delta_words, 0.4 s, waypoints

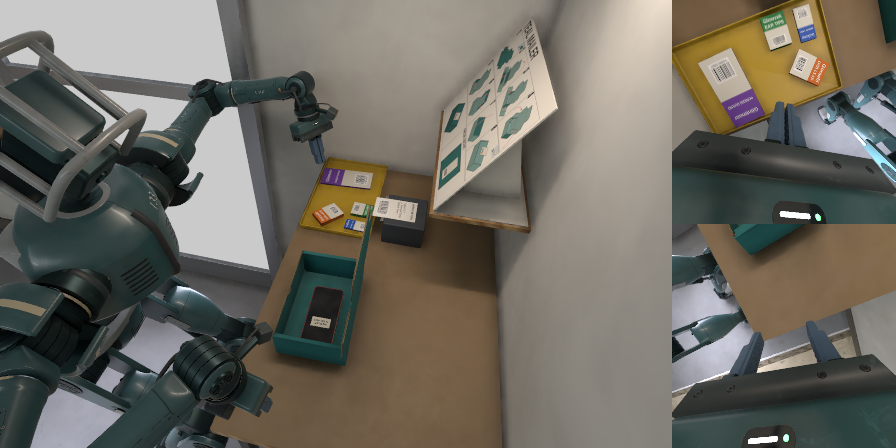R -151 703 268, 9 98 19, 92 0 -40, 60. L -47 698 938, 22 94 -25, -74 -1 -67, 2. Base. Camera 1637, 0 72 70, 100 0 0

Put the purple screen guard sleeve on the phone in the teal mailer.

R right 0 L right 17 down 18 away 17 ccw 9 tipright 1 open 45
